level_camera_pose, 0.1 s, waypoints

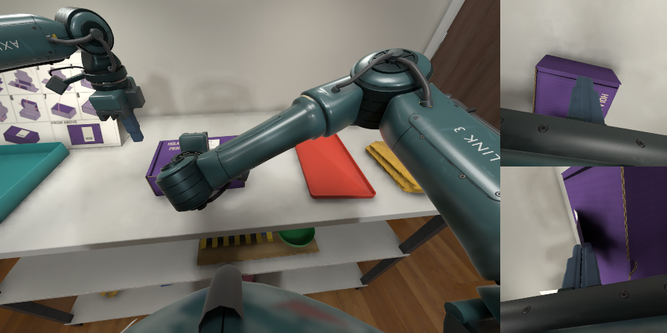R -115 278 363, -13 42 90, 5 91 -42, 0. L -277 247 386, -1 100 3, -15 -3 99, 0. Base. Head -6 42. Camera 1191, 0 67 74, 100 0 0
R471569341487542590505591458000 L431562347499600503485497599000 B500500500 E500500

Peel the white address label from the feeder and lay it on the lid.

R471574339487542590505591458000 L431562347499600503484497599000 E502500
